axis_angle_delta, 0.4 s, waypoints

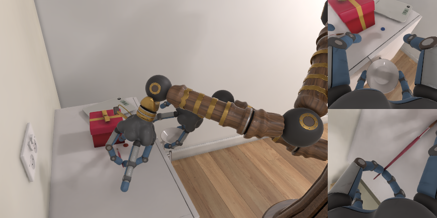R 864 -238 69, 51 11 -85, -85 20 -49, 0, tips 0 -8 162, 153 0 151, 0 11 163, -137 0 165. L 637 -441 43, 55 -57 -60, -16 -78 60, 157, tips 0 88 179, 88 0 179, 0 -88 179, -89 0 179. Camera 927 393 647, -28 -81 -51, -95 33 -1

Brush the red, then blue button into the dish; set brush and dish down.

right position: 0.0 -0.4 -2.5; rotation: -0.56 0.82 0.03 13.0; gripper: 0.0; thumb: 0.0 0.2 -0.1; index: 0.0 0.0 0.0; middle: 0.0 -0.3 -0.1; ring: -0.3 0.0 -0.3
left position: 0.5 0.1 0.1; rotation: -0.19 -0.98 0.01 0.3; gripper: 14.2; thumb: 0.0 0.0 0.0; index: 0.0 0.0 0.0; middle: -1.0 1.5 0.1; ring: 1.6 -1.0 0.1
